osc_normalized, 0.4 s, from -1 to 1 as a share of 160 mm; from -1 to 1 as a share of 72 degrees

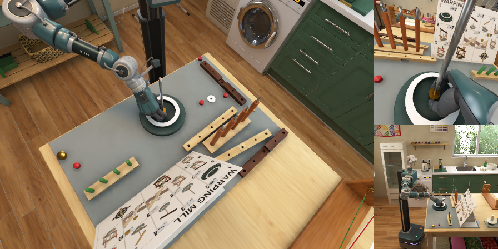R 524 -169 46, 4 41 -91, 99 -10 0, 24, tips 15 28 124, 24 67 125, 6 67 126, -11 42 56, -22 42 51. Base. Camera 882 -275 726, -35 24 -91, 40 91 9

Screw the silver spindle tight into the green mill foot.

[-0.002, 0.008, 0.001, 0.000, -0.009, -0.503, 0.80, 0.000, 0.000, 0.000, 0.000, 0.000, 0.000, 0.000, 0.000, 0.000, 0.000, 0.000, 0.000, 0.000, 0.000, 0.000, 0.000, 0.000, 0.000]
